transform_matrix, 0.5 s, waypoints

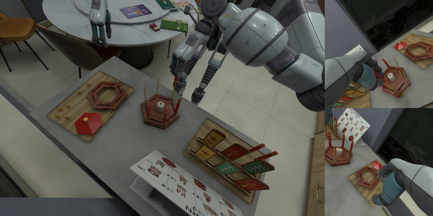R 564 -361 252, 0 0 -100, 91 42 0, 56, tips 21 20 153, 33 96 154, 9 96 154. L 520 36 258, 2 -1 -100, -100 0 -2, 5, tips 21 -44 154, 34 -72 155, 9 -68 155. Base. Camera 970 216 704, -48 -24 -85, -57 81 9
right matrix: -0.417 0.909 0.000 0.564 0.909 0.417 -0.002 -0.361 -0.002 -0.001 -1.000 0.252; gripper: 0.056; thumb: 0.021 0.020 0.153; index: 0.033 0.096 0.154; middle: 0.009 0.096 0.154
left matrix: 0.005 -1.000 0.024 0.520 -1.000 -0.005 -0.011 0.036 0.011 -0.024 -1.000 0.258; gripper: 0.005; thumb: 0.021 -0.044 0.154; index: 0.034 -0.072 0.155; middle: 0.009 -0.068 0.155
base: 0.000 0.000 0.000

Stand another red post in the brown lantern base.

right matrix: -0.417 0.909 0.000 0.564 0.909 0.417 -0.003 -0.361 -0.002 -0.002 -1.000 0.252
left matrix: 0.005 -1.000 0.014 0.518 -1.000 -0.005 -0.025 0.038 0.025 -0.014 -1.000 0.156; gripper: 0.000; thumb: 0.023 -0.050 0.152; index: 0.034 -0.068 0.154; middle: 0.009 -0.066 0.154
